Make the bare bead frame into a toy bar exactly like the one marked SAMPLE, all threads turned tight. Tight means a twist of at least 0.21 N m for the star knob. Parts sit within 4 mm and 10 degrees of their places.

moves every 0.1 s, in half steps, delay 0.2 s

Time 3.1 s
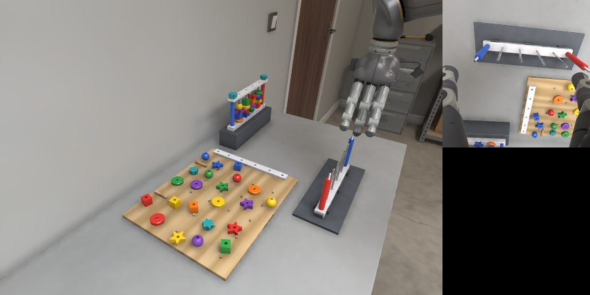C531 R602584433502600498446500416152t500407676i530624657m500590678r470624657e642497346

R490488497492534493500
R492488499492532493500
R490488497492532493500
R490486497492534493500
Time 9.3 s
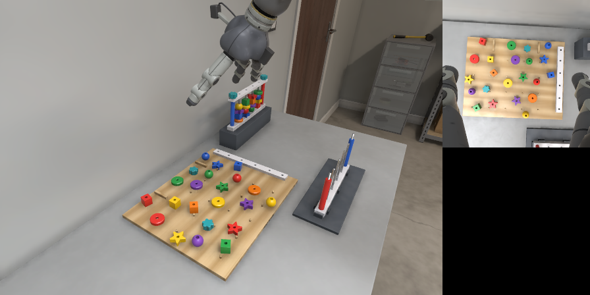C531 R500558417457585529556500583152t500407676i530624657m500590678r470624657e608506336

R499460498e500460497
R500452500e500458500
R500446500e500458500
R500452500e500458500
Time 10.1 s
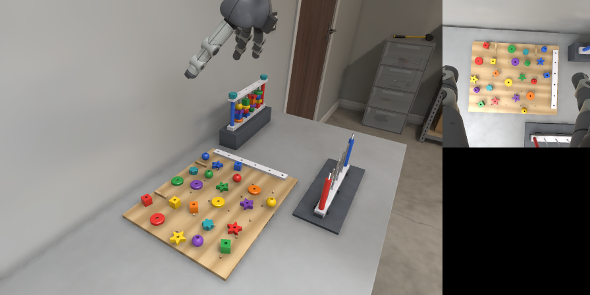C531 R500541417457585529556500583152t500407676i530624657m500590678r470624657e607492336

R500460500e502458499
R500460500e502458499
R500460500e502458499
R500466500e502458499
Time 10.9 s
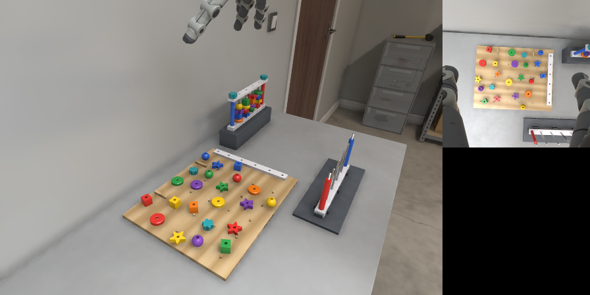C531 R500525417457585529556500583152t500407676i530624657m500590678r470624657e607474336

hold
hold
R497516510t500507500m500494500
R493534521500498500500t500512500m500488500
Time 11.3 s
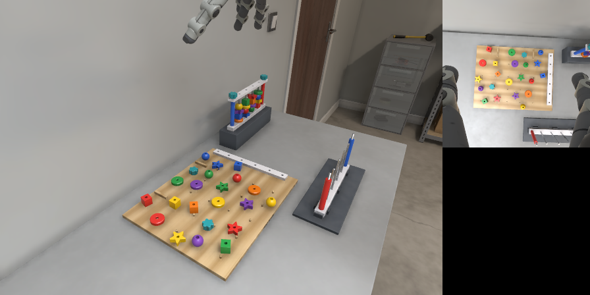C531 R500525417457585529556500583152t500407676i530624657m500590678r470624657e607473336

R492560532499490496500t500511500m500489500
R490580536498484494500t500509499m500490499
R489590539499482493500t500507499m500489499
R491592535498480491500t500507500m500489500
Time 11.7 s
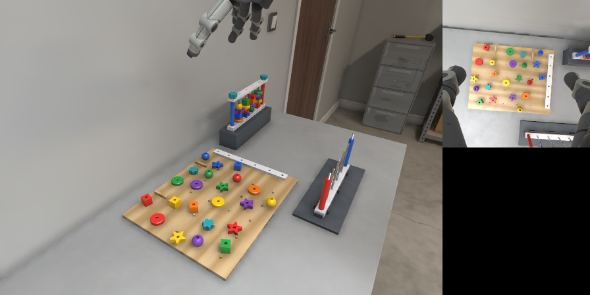C531 R499535422458587527552499585135t500419676i530624657m500578679r470624657e605476339

R492594532498478491500t500507500m500488500
R490594530498476491500t500507500m500488500
R491594527500476490500t500508500m500488500
R492594526500476490500t500508499m500488500
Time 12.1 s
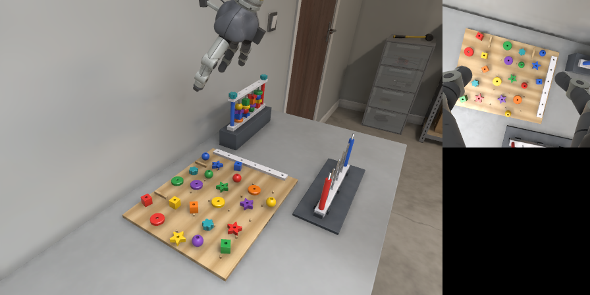C531 R497556430460590519537497593112t500428676i530624657m500563678r470624657e598483349

R491594525500476490500t500508499m500488500
R494594525501476489500t500509500m500488500
R493596521501476489500t500509500m500488500
R493596518503476490500t500510500m500488500
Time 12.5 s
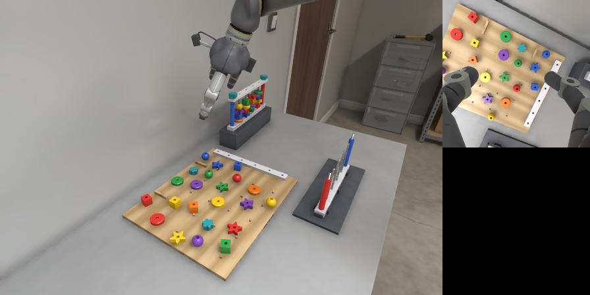C531 R495577435465593511518495598088t500437676i530624657m500548678r470624657e591495359

R493596518503476490500t500510500m500488500
R495596516503476490500t500510500m500495500
R495598514504478492500t500512500m500495500
R496598511504478492500t500512500m500496500
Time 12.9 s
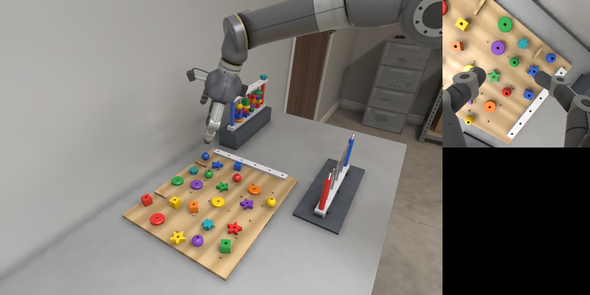C531 R494599439472596506499493600063t500447676i530624657m500534678r470624657e584509368

R495596506504480492500t500512500
R496592505505482494500t500512500
R500574503505488496500t500503500i500499501m500494499r500499501
R501550502502494499500t500510497i500497503m500483495r500497503
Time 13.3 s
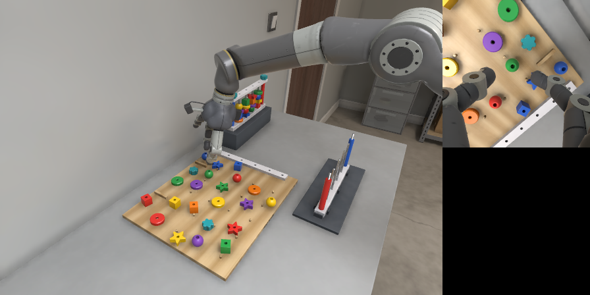C531 R493621441477597505481491598046t500461676i530624657m500530678r470624657e580525374

R501526502t500502500i500501500m500498500r500501500
Rt500503500m500507501
hold
Rm500505501
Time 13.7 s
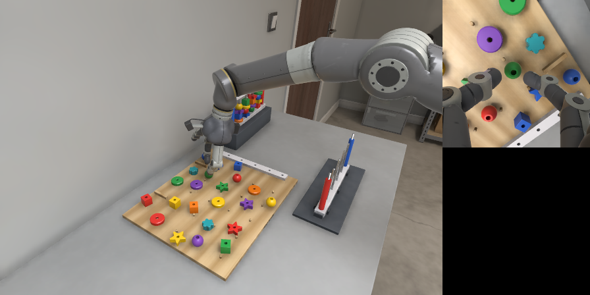C531 R493631442479598505477490597031t500467675i530624657m500522676r470624657e578533376

hold
hold
R502510499
R502520499
R502528499
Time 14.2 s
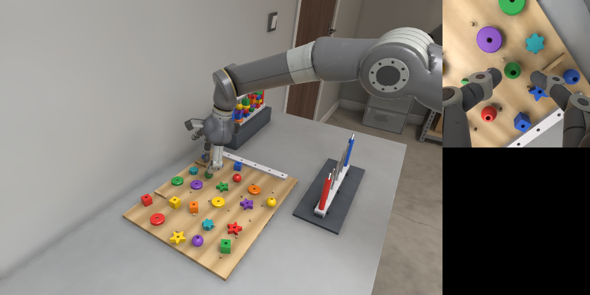C531 R493631442478598505477490597038t500468675i530625657m500530678r470625657e578533376

R500528500
R500524500
R500518500t500503500m500496500
R500510500t500511500m500488500
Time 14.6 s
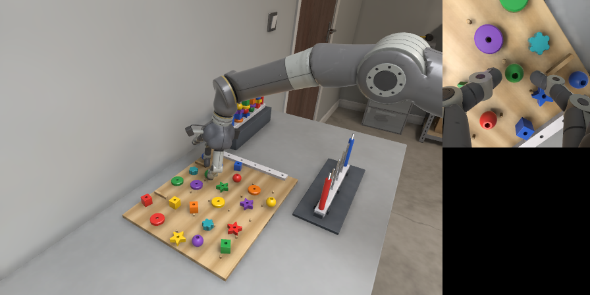C531 R493636442478598505477490597038t500468675i530625657m500530678r470625657e577536376

R500504500m500488500
R500502500t500501500m500498499
Rt500502499i500498502m500495498r500498502
Rt500506497i500494505m500489495r500494505
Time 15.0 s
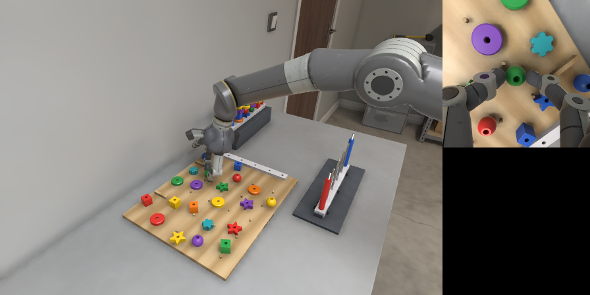C531 R493639442478597505477490597025t500474676i530625657m500522679r470625657e577537377

Rt500508497i500491507m500486495r500491507
Ri500492506r500492506
Rt500509498i500492506m500487496r500492506
Ri500492505r500492505
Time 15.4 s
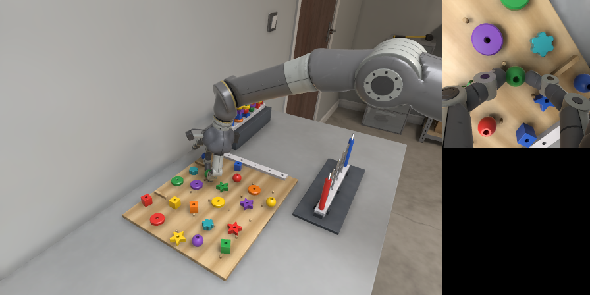C531 R493639442478598505477490597024t500474675i530619662m500521677r470619662e577537377

Ri500492505r500492505
Ri500492505r500492505
Ri500492505r500492505
R500500500i500492505r500492505
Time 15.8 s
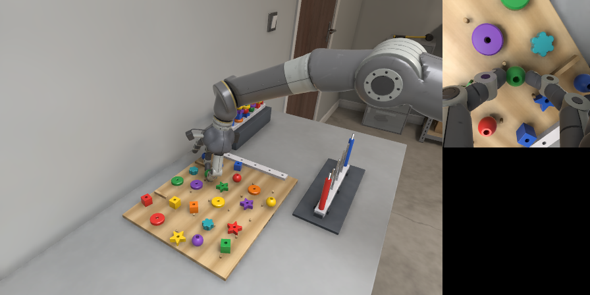C531 R493639442478598505477490597023t500475675i530609669m500521677r470609669e577537377

R500496500i500492504r500492504
R502484499
R503466498
R518450497i500497501r500497501
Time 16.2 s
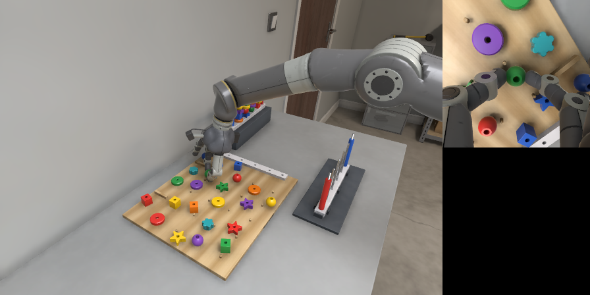C531 R493639442478598505477490597023t500475676i530600674m500522677r470600674e577537377

R544442491500496500500
R566440487500492500500
R581446483500488500500
R587456481499488498500
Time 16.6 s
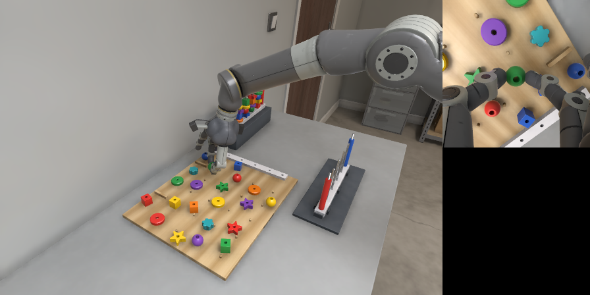C531 R498629441478597505476490597023t500475676i530595676m500522677r470595676e580525375

R589462481499488498500
R592468482499488498500
R593470483499486498500
R592472482499486498500
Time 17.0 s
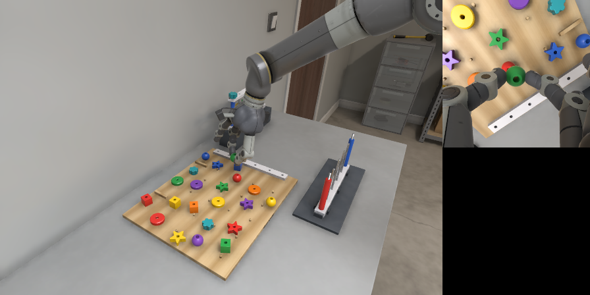C531 R516619437477597503468489594023t500475676i530595676m500522677r470595676e592503372

R594476480498486497500
R594478480498486497500
R595478482499486498500
R595480482499486498500
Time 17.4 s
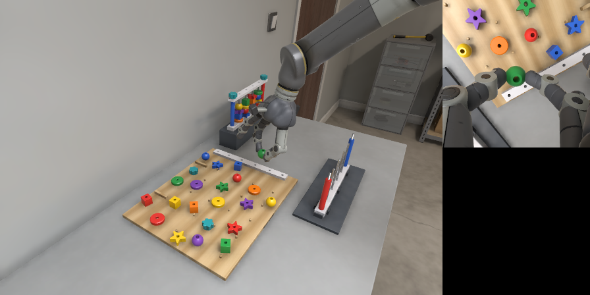C531 R537612432477597501458489590023t500475676i530595676m500522677r470595676e606489370

R595482482499488498500
R595484482499488498500
R596486481499488498500
R596488481499488498500
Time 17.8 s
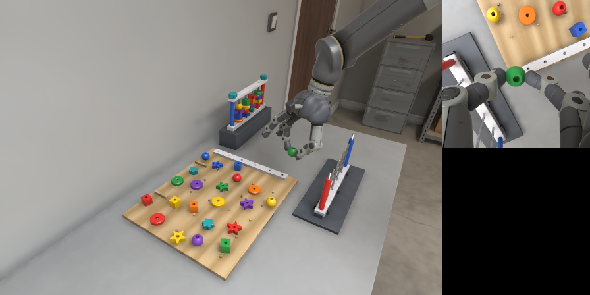C531 R558608428477597499449489585023t500475676i530595676m500522677r470595676e619479366

R595492482499488498500
R582496485499492498500
R560504489499496498500
R535506493
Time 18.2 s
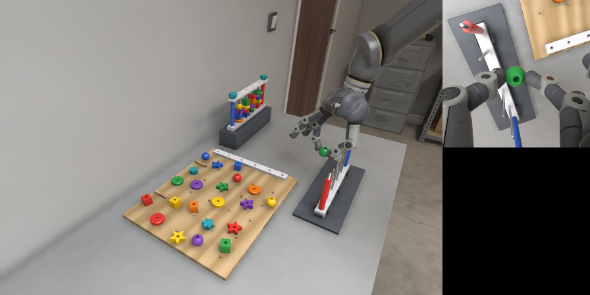C531 R580605424477597497441489580023t500475676i530595676m500522677r470595676e631472361

R513504497
R503500500
R500500500499500498500
hold
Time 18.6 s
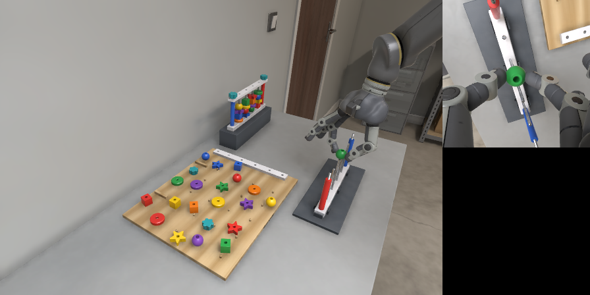C531 R589606422478597496440489579023t500475676i530595676m500522677r470595676e635470360

hold
hold
R498500501499500498500
R500502503496500498500
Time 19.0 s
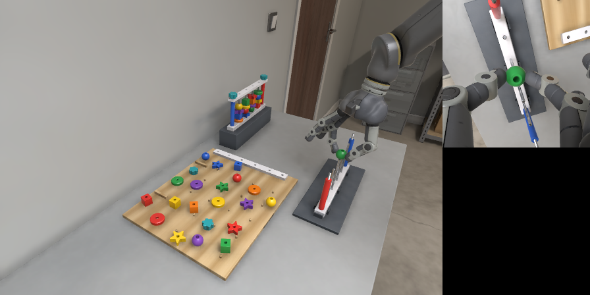C531 R589606422478598496440490579023t500475676i530595676m500522677r470595676e635471360

R500502503496500498500
R500502503496500498500
R500502500
R500504500
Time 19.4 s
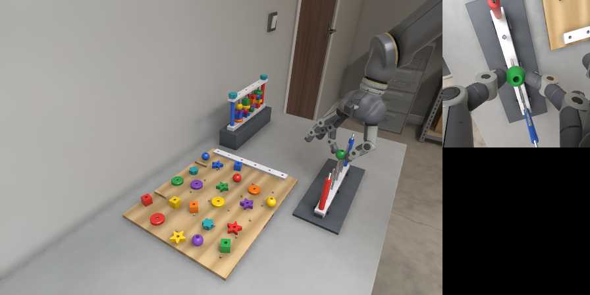C531 R588606422479598494440492579023t500475676i530595676m500522677r470595676e634471361

R500504500
R500504500
R500506500
R500508500
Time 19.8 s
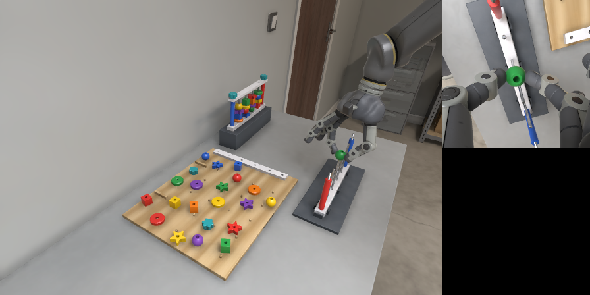C531 R588607422480598493440493579023t500475676i530595676m500522677r470595676e634472362

R500508500
R500512500
R500528500
R500544500
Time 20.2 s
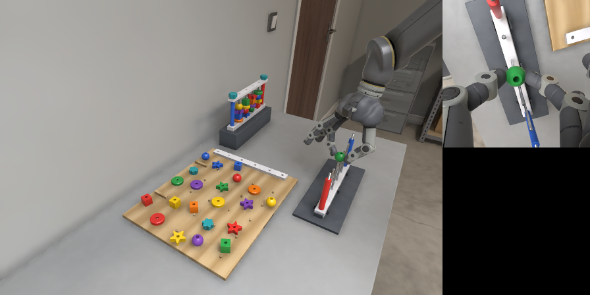C531 R588609422480598493440494579023t500475676i530595676m500522677r470595676e633473363

R500556500
R500562500
R500564500
R500564500
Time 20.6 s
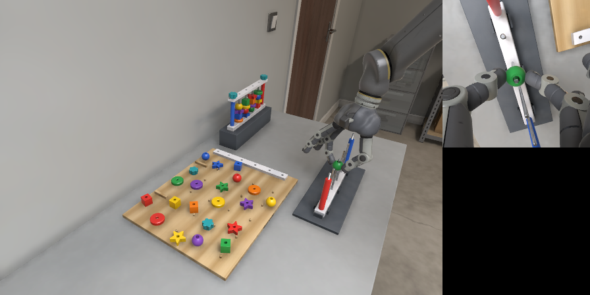C531 R588618423480598493439494579023t500475676i530595676m500521677r470595676e631476369

R500556500
R500544500
R500524500
hold
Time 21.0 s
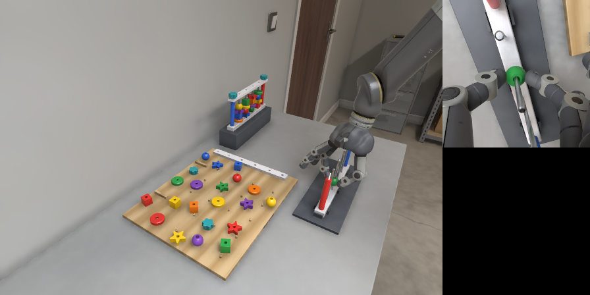C531 R588632422480598492439494579023t500475676i530595676m500521677r470595676e628483377

hold
hold
hold
Rt500506498i500502499m500492498r500502499
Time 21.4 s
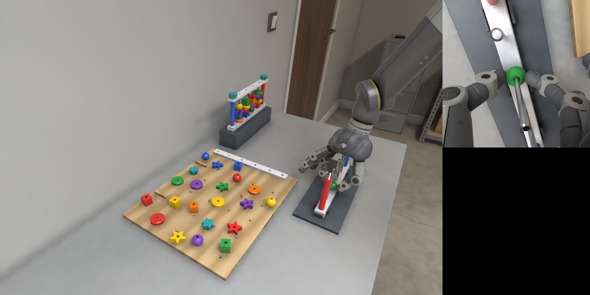C531 R588635422480598493440493579023t500475676i530595676m500521677r470595676e628485379

Rt500492504i500510495m500509504r500510496
Rt500460507i500517491m500537507r500517491
Rt500443503i500521487m500557503r500520487
Rt500443496i500516489m500548498r500516489
Rt500466494i500513490m500532494r500514489
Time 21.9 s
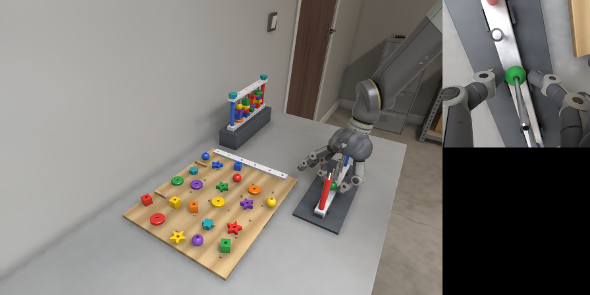C531 R588635423480598493440493579047t500464680i530604672m500534683r470604672e628485379

Rt500482495i500509493m500518495
Rt500492497i500505496
Rt500496498
R500488500t500507499m500493499
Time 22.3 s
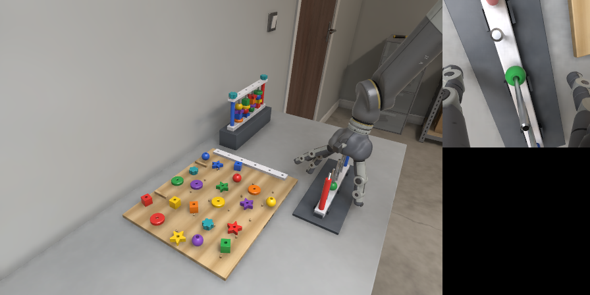C531 R588635423480598493440493579152t500411678i530623658m500586680r470623658e628485379

R500466500t500511499m500488499
R502440499m500490499
R502416499t500508499m500490500
R497408500500502500500t500507499m500488500
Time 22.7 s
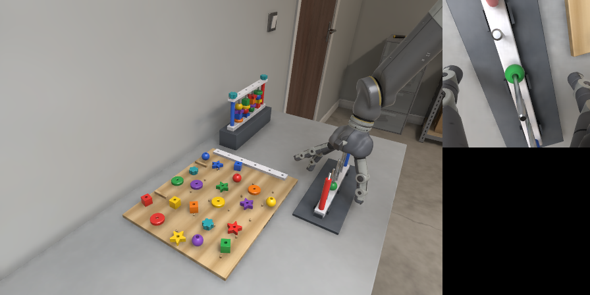C531 R588631423480598493440493579143t500415677i530624657m500582679r470624657e628483377

R493414501500508500500t500507500m500488500
R484430499499518498500t500507500m500489500
R474452500499528498500t500507500m500488500
R467470500498534501500t500508500m500488500
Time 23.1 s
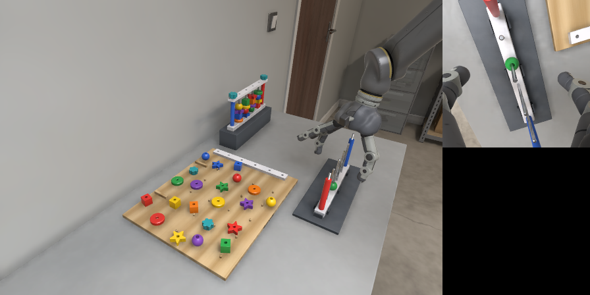C531 R588612423479598494442492581120t500424676i530625657m500568678r470624657e632474365

R464482503498536501500t500508500m500488500
R463488501500536500500t500509500m500488498
R462492499502536499500t500509499m500488492
R462496499500536500500t500510500m500488487
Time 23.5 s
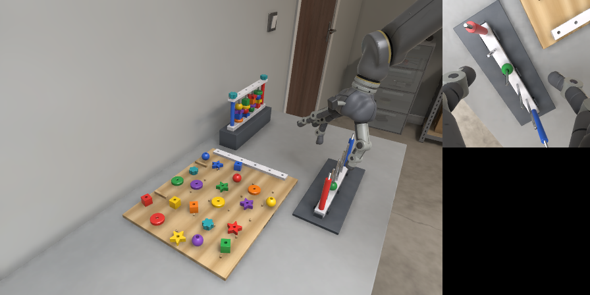C531 R581604423479598498464493593097t500433676i530625657m500553678r470624657e630471358

R463498501500536500500t500510500m500489485
R464500503500536500500t500510500m500496493
R464502500501536502500t500509498m500497495
R464504500501538502500t500511491
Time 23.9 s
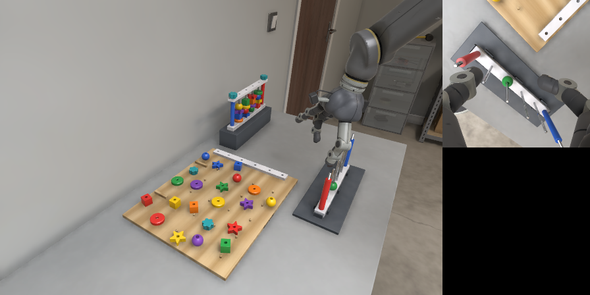C531 R574603423479598504488494599073t500442676i530625657m500538668r470624657e625471355

R467506500500538500500t500512486
R467506500502536499500t500512484
R467506500502536499500t500507496i500499501m500497499r500499501
R467508500500536500500t500498502i500500499m500501500r500501500
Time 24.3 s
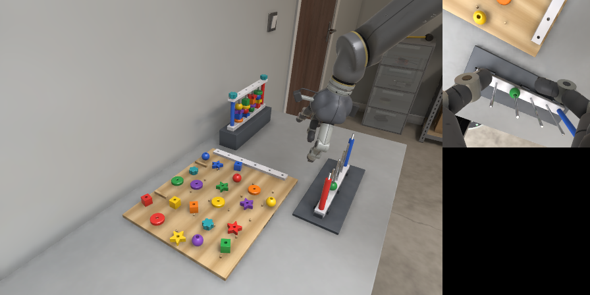C531 R565604423481598510520494598053t500457669i530625657m500533660r470624657e619473353

R467510500500536500500t500499499i500500499m500501500
R468510502501536502500t500501497i500501499m500501500
R467510500501536502500t500501500i500499501m500495499r500498502
R468510502500536500500t500499501i500501500m500500501r500501499
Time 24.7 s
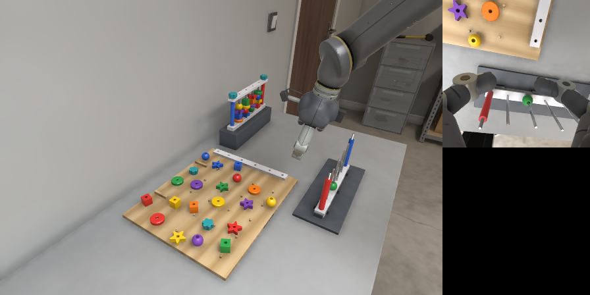C531 R558606423486598515547493588048t500462662i530624657m500533660r470625656e610476350

R468512502502536499500t500500499i500500501m500499500r500501499
R469512499502536499500t500501497m500502501
R469514499500536500500i500499500m500502500r500502498
R470514500500536500500
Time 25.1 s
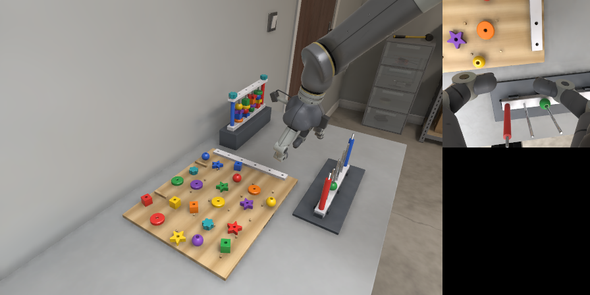C531 R551608424490598519570493571045t500463661i530625656m500532660r470623658e601480346

R470516500500536500500i500501499
R470516500501536502500
R470518500501536502500
R470520500500536500500
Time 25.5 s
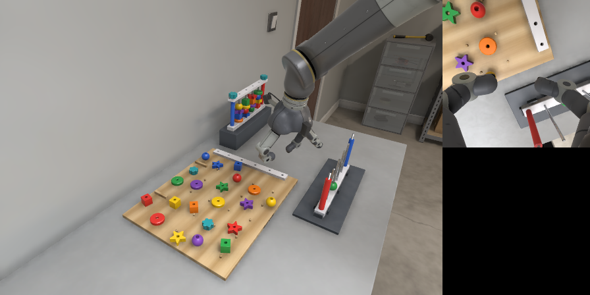C531 R544611424496598520587493549046t500464658i530624657m500534660r470623659e591487342

R470522500500536500500
R470524500500536500500
R470524500500536500500
R473528501500536500500
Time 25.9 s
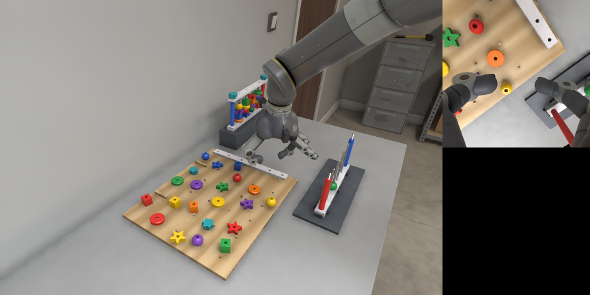C531 R537616424502598521597494522046t500464658i530625656m500534660r470623659e581495339

R476532501500536500500
R476538501500534500500
R478544502500534500500
R487550500501524502500
